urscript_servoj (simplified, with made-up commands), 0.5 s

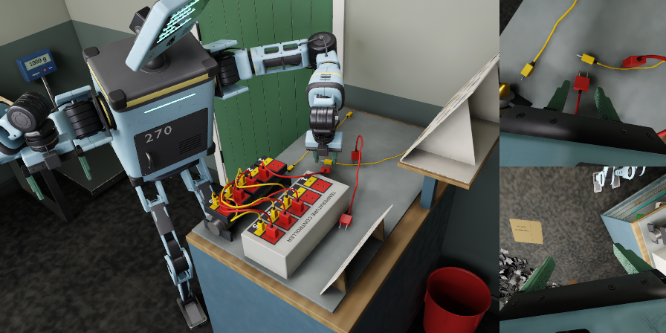R joints 138 77 -80 124 -63 115 -126, 321 -367 310, 0 0 -100, 0 100 0, 110. L joints 125 62 -117 109 91 -92 -1, 414 391 76, -21 23 -95, 72 69 0, 48. Torso joints 449. Base. Camera 1303 -342 936, -71 36 -60, 52 85 -11
right: servoj([2.4074, 1.3512, -1.3934, 2.1715, -1.1006, 2.0117, -2.2039])
right: rq_move(0)
left: servoj([2.1902, 1.0792, -2.0351, 1.8982, 1.5923, -1.6139, -0.0168])
left: rq_move(144)
set_torso([0.449])
set_base([0.000, 0.000, 0.0000])

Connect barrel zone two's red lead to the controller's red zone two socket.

left: servoj([2.1319, 1.0614, -2.0802, 1.8821, 1.5432, -1.5291, -0.0122])
set_base([0.000, 0.000, -0.0006])
